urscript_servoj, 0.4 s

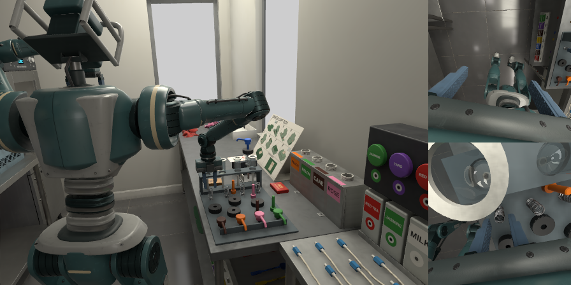R joints 92 58 -125 108 79 -59 37, 401 -298 77, 0 -1 -100, 26 -97 1, 32. L joints 142 41 -102 112 134 -97 70, 322 144 487, 0 0 -100, 0 -100 0, 110. Torso joints 475. Base. Camera -707 -430 595, 96 9 -28, 8 -100 -5
servoj([1.6048, 1.0172, -2.1738, 1.8792, 1.3865, -1.0237, 0.6468]) # right
rq_move(182) # right
servoj([2.4763, 0.7109, -1.7772, 1.9490, 2.3450, -1.7007, 1.2170]) # left
rq_move(0) # left
set_torso([0.475])
set_base([0.000, 0.000, 0.0000])

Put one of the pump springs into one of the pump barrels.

servoj([1.5601, 0.9968, -2.1769, 1.8475, 1.3622, -0.9869, 0.6549]) # right
set_base([0.000, 0.000, -0.0001])
